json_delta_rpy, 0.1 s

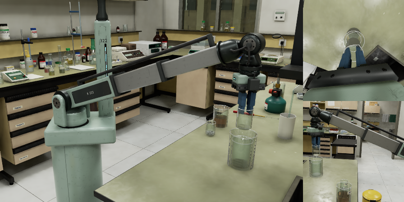R 624 662 210, 0 0 -100, 0 100 0, 19. Camera 1501 232 521, -95 12 -29, 12 99 0

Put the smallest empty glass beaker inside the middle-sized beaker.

{"arm": {"position": {"x": -0.1, "y": -0.4, "z": -4.6}, "grip": 0.27}}
